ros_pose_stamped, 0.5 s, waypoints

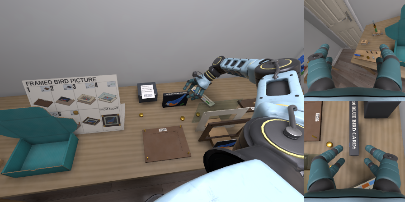R 446 -533 100, 26 51 -82, 89 -46 0, 50, tips 19 -33 131, 19 33 131, -19 33 131, -19 -33 131. L 494 473 331, 92 20 -34, -2 -84 -54, 112, tips 19 66 131, 19 -66 131, -19 -66 131, -19 66 131. Base. Head -34 49. Camera 117 -45 658, 54 -37 -75, -56 -83 0
right_pose: {position: {x: 0.4461, y: -0.5326, z: 0.1003}, orientation: {x: -0.814, y: -0.496, z: -0.257, w: 0.157}}
right_gripper: {position: 0.0501}
right_thumb: {thumb_x: 0.0186, thumb_y: -0.0333, thumb_z: 0.1307}
right_index: {index_x: 0.0186, index_y: 0.0329, index_z: 0.1310}
right_middle: {middle_x: -0.0186, middle_y: 0.0330, middle_z: 0.1310}
right_ring: {ring_x: -0.0186, ring_y: -0.0332, ring_z: 0.1309}
left_pose: {position: {x: 0.4942, y: 0.4728, z: 0.3305}, orientation: {x: -0.802, y: 0.163, z: -0.526, w: 0.232}}
left_gripper: {position: 0.1117}
left_thumb: {thumb_x: 0.0186, thumb_y: 0.0661, thumb_z: 0.1310}
left_index: {index_x: 0.0186, index_y: -0.0661, index_z: 0.1310}
left_middle: {middle_x: -0.0186, middle_y: -0.0661, middle_z: 0.1311}
left_ring: {ring_x: -0.0186, ring_y: 0.0661, ring_z: 0.1310}
base: {forward: 0.0000, left: 0.0000, turn_left: 0.000}
head: {pan: -0.600, tilt: 0.851}

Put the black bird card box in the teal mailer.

right_pose: {position: {x: 0.4606, y: -0.5058, z: 0.0565}, orientation: {x: -0.815, y: -0.496, z: -0.258, w: 0.156}}
right_gripper: {position: 0.0504}
right_thumb: {thumb_x: 0.0186, thumb_y: -0.0334, thumb_z: 0.1305}
right_index: {index_x: 0.0186, index_y: 0.0331, index_z: 0.1305}
right_middle: {middle_x: -0.0186, middle_y: 0.0331, middle_z: 0.1304}
right_ring: {ring_x: -0.0186, ring_y: -0.0332, ring_z: 0.1304}
left_pose: {position: {x: 0.4943, y: 0.4729, z: 0.3304}, orientation: {x: -0.802, y: 0.163, z: -0.526, w: 0.233}}
left_middle: {middle_x: -0.0186, middle_y: -0.0662, middle_z: 0.1310}
left_ring: {ring_x: -0.0186, ring_y: 0.0662, ring_z: 0.1310}
base: {forward: 0.0000, left: 0.0002, turn_left: 0.000}
